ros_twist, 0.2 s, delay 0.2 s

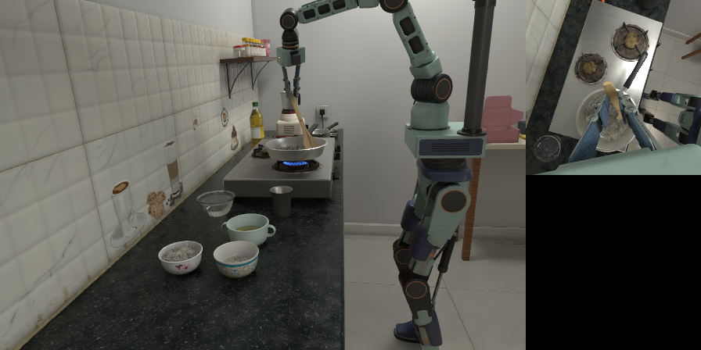R 549 -9 376, 5 -31 -95, -84 -53 13, 20. Base. Camera 333 1489 501, 22 -93 -29, -97 -21 -6

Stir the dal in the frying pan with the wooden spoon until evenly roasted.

twist: {linear: {x: 0.086, y: -0.008, z: 0.021}, angular: {x: -0.01, y: -0.42, z: -0.16}}
gripper: {position: 0.000}
cmd_vel: {linear: {x: 0.000, y: 0.000}, angular: {z: 0.00}}
